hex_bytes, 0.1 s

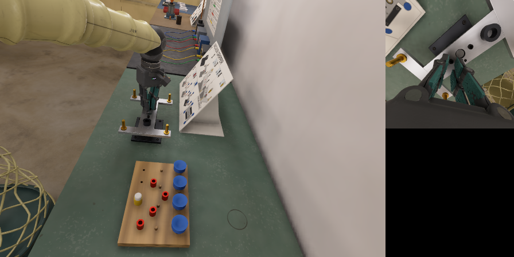R -94 434 653, -1 100 -1, -80 -1 -60, 16. Camera 1390, 11 62 77, 99 -17 0

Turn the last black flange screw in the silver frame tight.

8008237F87FF7FA578DBC
